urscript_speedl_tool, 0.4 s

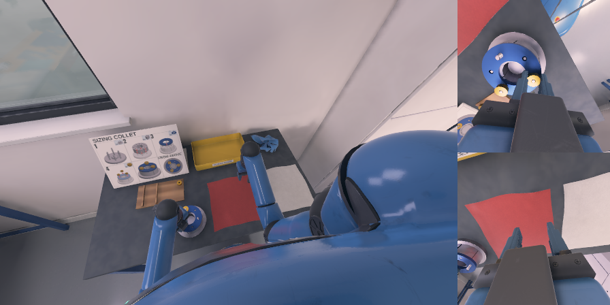R 86 759 396, -1 100 0, 97 1 24, 54. L -210 797 166, 0 100 -1, -57 -1 -82, 25. Base. Camera 876, 0 81 58, 100 0 0

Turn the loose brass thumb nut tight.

speedl(in_tool([0.000, 0.000, 0.000, 0.00, 0.00, 0.00]), a=5) # right
rq_move(109) # right
speedl(in_tool([0.000, 0.000, 0.000, -0.01, -0.01, 0.96]), a=5) # left
rq_move(196) # left
set_base([0.000, 0.000, 0.000])
